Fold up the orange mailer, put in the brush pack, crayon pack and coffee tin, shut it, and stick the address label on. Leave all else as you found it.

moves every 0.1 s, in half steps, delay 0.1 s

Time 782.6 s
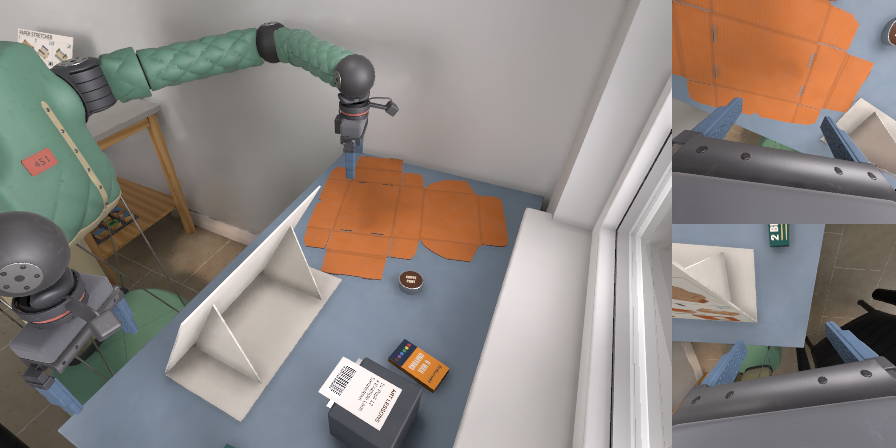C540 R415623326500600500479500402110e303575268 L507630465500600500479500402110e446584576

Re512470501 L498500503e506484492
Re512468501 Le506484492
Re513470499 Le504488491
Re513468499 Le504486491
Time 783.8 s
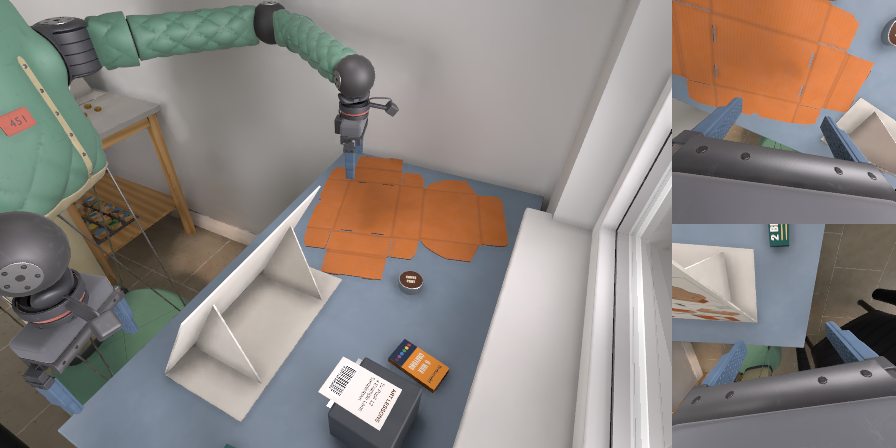C540 R415623326500600500479500402110e303556267 L507630466500600500479500402110e446570577

Re519460501 Le505482486
Re519466501 Le505484486
R499496502e519472501 Le504488488
Re518472499 Le504488488
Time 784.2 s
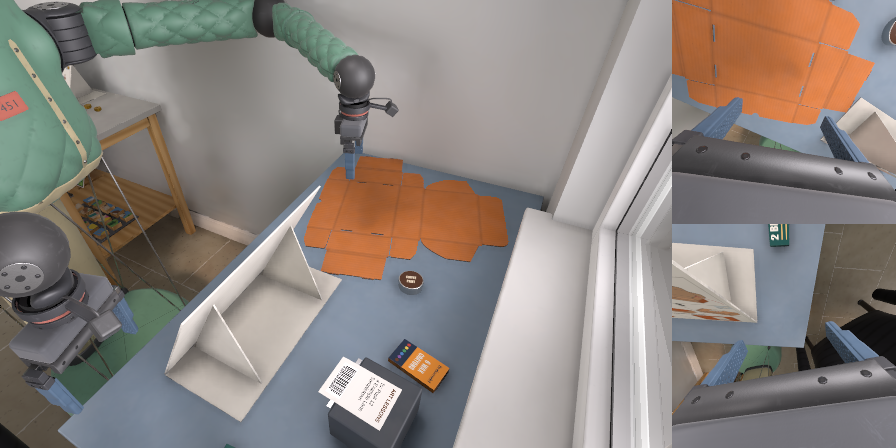C540 R415623326500600500479500402110e304549267 L507630466500600500479500402110e446565577

Re522466501 Le505486486
Re522466501 Le505486486
Re522470501 Le505488486
Re522472501 Le505488486
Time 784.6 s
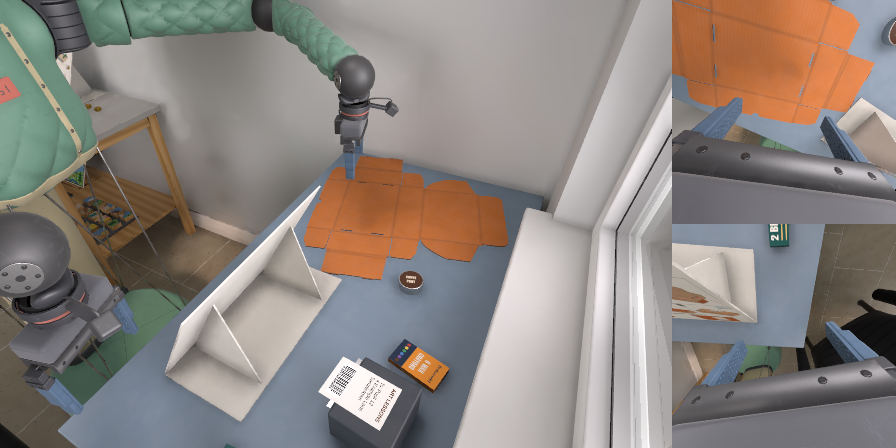C540 R415623326500600500479500402110e306542267 L507630466500600500479500402110e446561576

Re522472501 Le503488485
Re523466502 Le503486485
Re524464501 Le505484484
Re526464502 Le505484484
